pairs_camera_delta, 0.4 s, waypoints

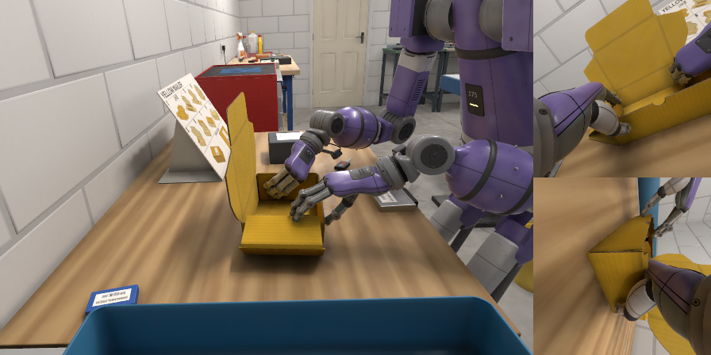R 21 35 885, -70 61 36, -9 42 -90, 8, tips 15 34 123, 20 58 123, 4 56 125, -13 55 121. L 114 79 688, -35 82 46, 94 30 19, 55, tips 18 -38 125, 21 -104 125, 5 -111 125, -14 -109 122. Base. Camera 1210, -4 -92 -39

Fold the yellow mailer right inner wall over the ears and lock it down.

R: position x=+0 y=+14 z=+7 rotation rx=+0.1 ry=+0.4 rz=-0.2 grip=-8 thumb thumb_x=+2 thumb_y=+10 thumb_z=-3 index index_x=+0 index_y=-2 index_z=+0 middle middle_x=+0 middle_y=-7 middle_z=-2 ring ring_x=+0 ring_y=-2 ring_z=+0 | L: position x=+0 y=+3 z=+1 rotation rx=+0.3 ry=+0.2 rz=-0.7 grip=+1 thumb thumb_x=+0 thumb_y=+0 thumb_z=+0 index index_x=+0 index_y=-2 index_z=-1 middle middle_x=-2 middle_y=+0 middle_z=+0 ring ring_x=+0 ring_y=+7 ring_z=+3 | base forward=+0 left=+0 turn_left=+0.0
